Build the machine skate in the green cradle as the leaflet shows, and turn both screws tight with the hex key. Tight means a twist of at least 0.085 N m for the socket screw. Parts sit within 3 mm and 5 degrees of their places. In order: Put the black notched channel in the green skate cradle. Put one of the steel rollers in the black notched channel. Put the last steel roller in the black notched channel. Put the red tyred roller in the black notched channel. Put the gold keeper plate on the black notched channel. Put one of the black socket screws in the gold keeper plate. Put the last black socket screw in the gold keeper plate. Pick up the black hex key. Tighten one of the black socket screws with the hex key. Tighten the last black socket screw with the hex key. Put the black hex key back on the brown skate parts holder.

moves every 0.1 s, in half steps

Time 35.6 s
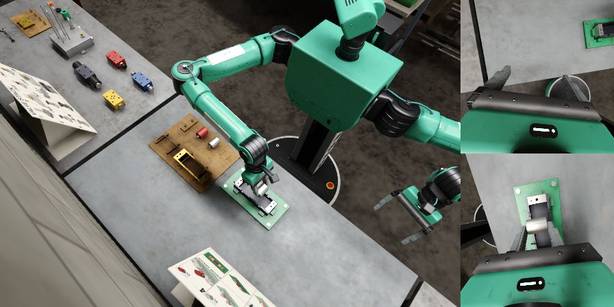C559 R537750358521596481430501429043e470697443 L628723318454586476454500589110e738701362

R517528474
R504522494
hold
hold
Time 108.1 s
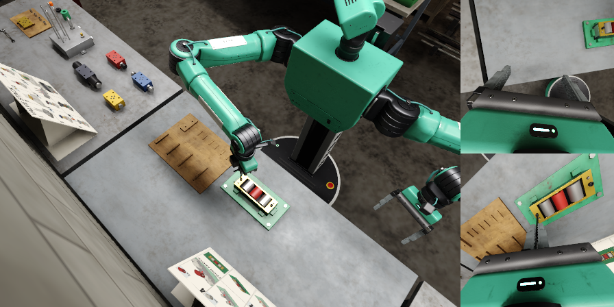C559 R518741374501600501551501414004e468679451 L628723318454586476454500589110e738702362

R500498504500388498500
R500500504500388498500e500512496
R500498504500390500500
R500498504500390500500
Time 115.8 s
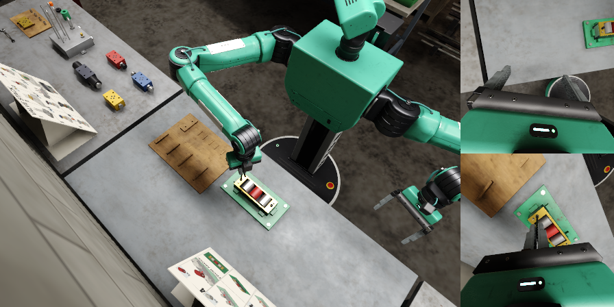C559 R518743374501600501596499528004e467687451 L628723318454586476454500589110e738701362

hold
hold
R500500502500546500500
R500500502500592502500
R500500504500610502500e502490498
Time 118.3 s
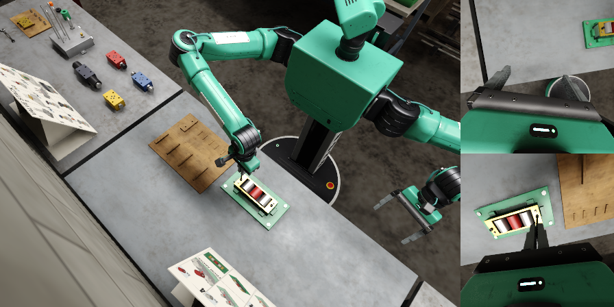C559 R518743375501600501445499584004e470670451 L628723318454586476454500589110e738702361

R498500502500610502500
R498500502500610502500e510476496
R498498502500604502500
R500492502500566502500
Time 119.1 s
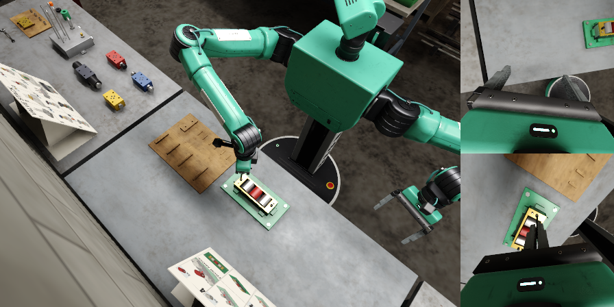C559 R518741375501600502500498600004e471666451 L628723318454586476454500589110e738702361

R500498502498390500500e494520498
R500498502498388498500
R500498504500388498500
R500500504500390498500
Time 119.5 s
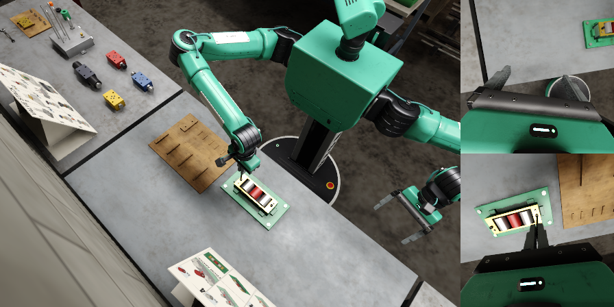C559 R518741375501600502427499568004e470671451 L628723318454586476454500589110e738702362

R500498502498390500500e496516498
R502498502498390498500
R502498502500390498500
R500500504500390498500
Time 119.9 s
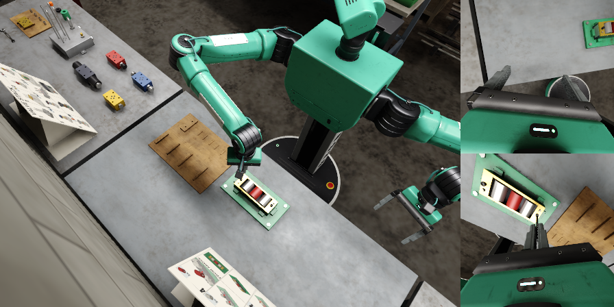C559 R518741375501600502400501494004e469675451 L628723318454586476454500589110e738701362

R500498502498388498500e496514502
R500498504498388500500
R500498504500390500500
R500500504500390498500
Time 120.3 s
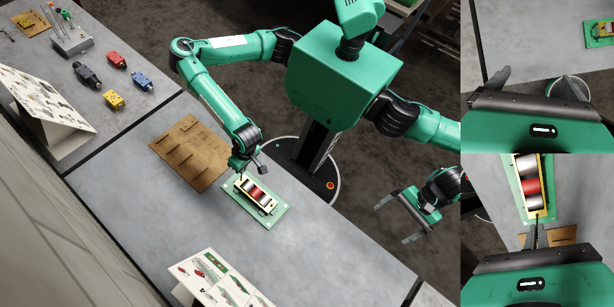C559 R518741375500600501436501423004e468678451 L628723318454586476454500589110e738702362

R500500502500390498500
R500498502500390500500e500508496
R500498502500388500500
R500498502500388498500
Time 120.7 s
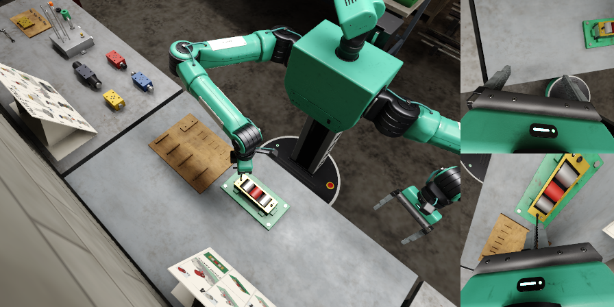C559 R518741374500600501513501401004e467681451 L628723318454586476454500589110e738702362

R500498504500390498500
R500498504500390498500
R500500502498390498500e500508498
R500498502498390498500
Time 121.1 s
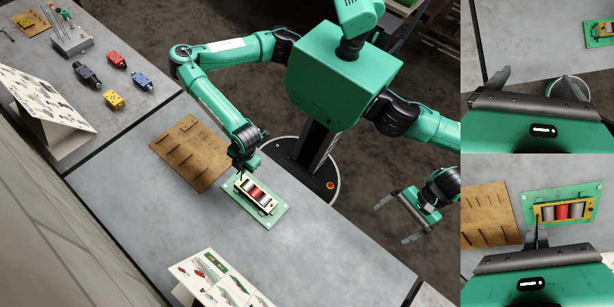C559 R518742374501600501581500442004e467684451 L628723318454586476454500589110e738702362

R500498504500390500500
R500498504500390500500
R500500502500396500500
R500500502500434498500
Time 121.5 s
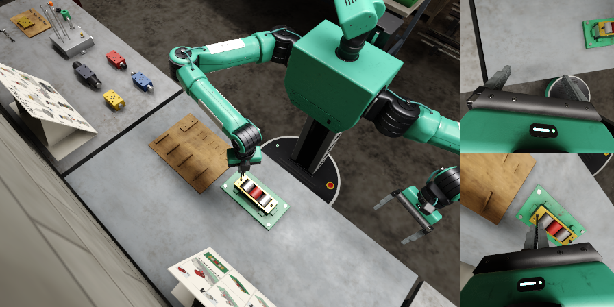C559 R518742375501600501598499518004e467687451 L628723318454586476454500589110e738702362

R500502502500476500500
R500508504
R502512504
hold
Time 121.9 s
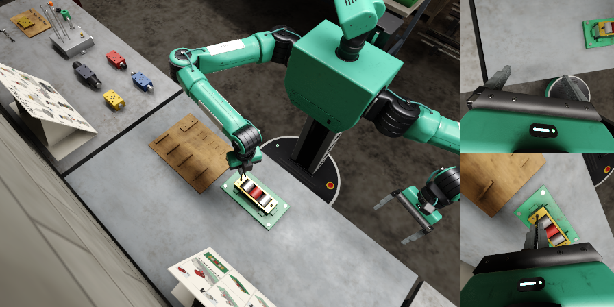C559 R518743374500600501596499528004e467688451 L628723318454586476454500589110e738702362

R500502504500500500500
hold
hold
R500500502500546500500e502490498
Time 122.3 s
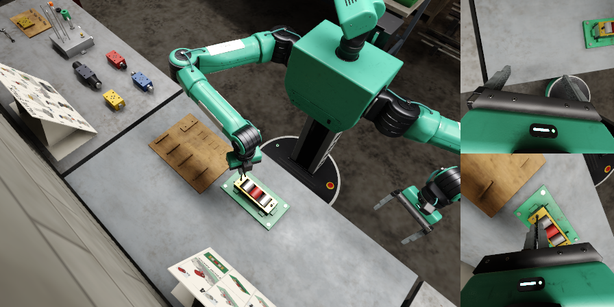C559 R518743375501600501597499525004e466688451 L628723318454586476454500589110e738702362

R500500502500592500500
R500500504500610502500
R500500504500610502500
R498500502500610500500
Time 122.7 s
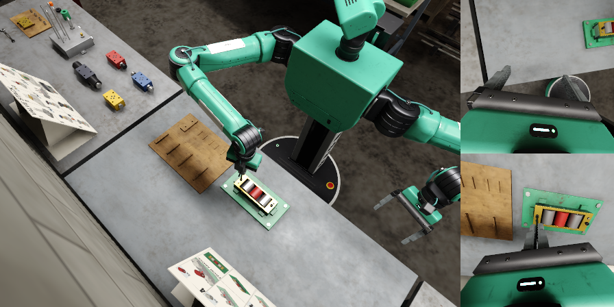C559 R518743375500600501585500448004e467686451 L628723318454586476454500589110e738702361

R498500502502610500500e502488498
R498500504500610502500
R500500504500610502500
R500500504500612502500
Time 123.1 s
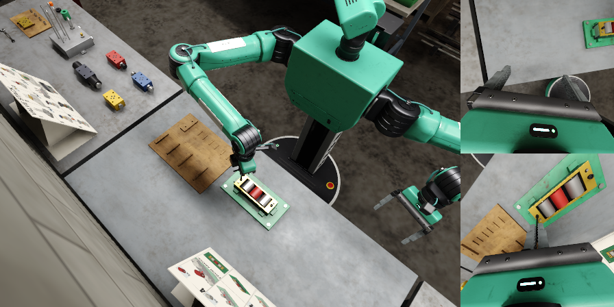C559 R518743375501600501520501402004e467684451 L628723318454586476454500589110e738702362

R500500502502610502500e504484496
R500500502502610502500
R500500504500610502500
R500500504500612502500
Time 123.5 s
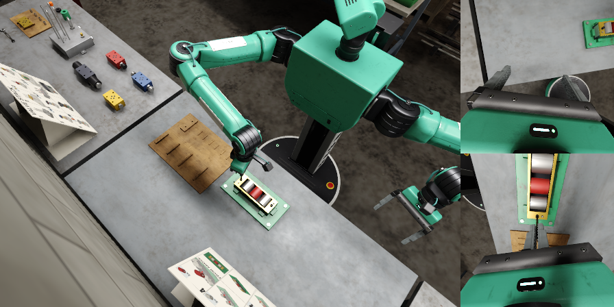C559 R518743374500600501442501418004e467681451 L628723318454586476454500589110e738702361

R498500504500612502500
R498500504500610502500e504482498
R500500504500610502500
R500500502500610502500
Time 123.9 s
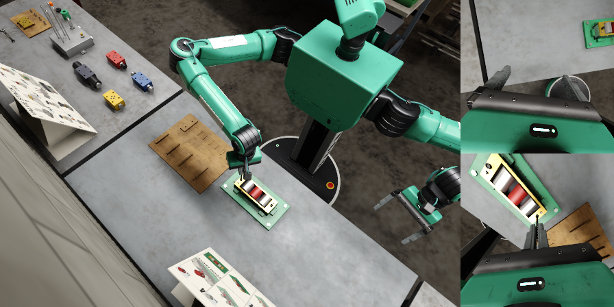C559 R518744375501600501401501486004e468678451 L628723318454586476454500589110e738701362

R500500502502610502500
R500498502502612500500e506482496
R500498504500612502500
R500498504500610502500
